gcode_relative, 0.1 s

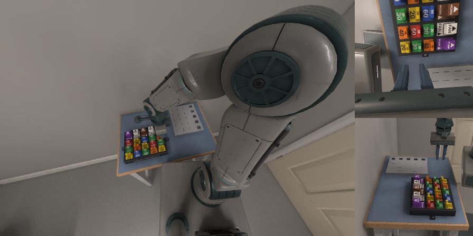R 294 213 167, 0 0 -100, 98 19 0, 20. Camera -5 147 710, 59 -3 -81, -5 -100 0

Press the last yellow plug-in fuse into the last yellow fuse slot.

G91 G1 X12.7 Y-9.2 Z1.4
